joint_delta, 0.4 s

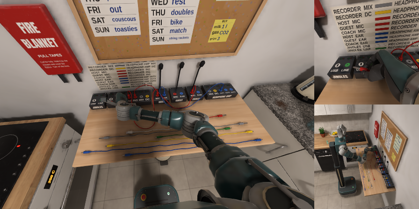R joints 53 7 -80 80 -4 -53 123, 619 209 985, 32 64 -70, 94 -30 16, 1, tips 16 35 125, 17 58 126, 6 44 69, -10 41 61, -22 40 55. Torso joints 826. Base. Head -7 52. Camera 130 -10 1541, 61 -7 -79, -12 -99 0

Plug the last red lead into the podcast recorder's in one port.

R545520473566542449431499t500509498i501491497m500500496r500500497l500501497 T501 B500500500
